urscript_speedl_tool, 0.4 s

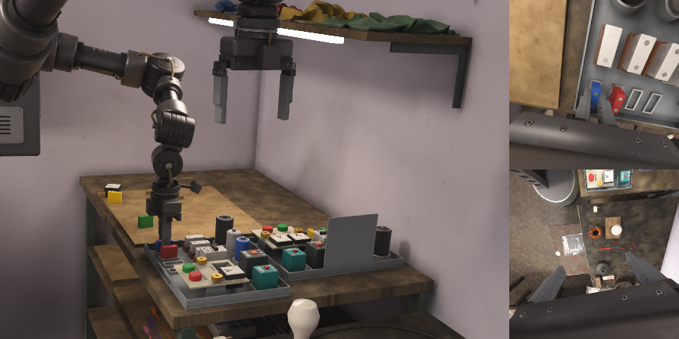R 9 178 1053, 1 100 0, 84 -1 54, 110. L -184 594 1526, 0 100 0, 41 0 -91, 13. Camera 628, 2 25 97, 100 -7 0

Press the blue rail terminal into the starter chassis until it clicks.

speedl(in_tool([0.000, 0.000, 0.000, 0.00, 0.00, 0.00]), a=5) # right
rq_move(0) # right
speedl(in_tool([-0.001, 0.001, -0.020, 0.00, 0.00, 0.00]), a=5) # left
rq_move(255) # left
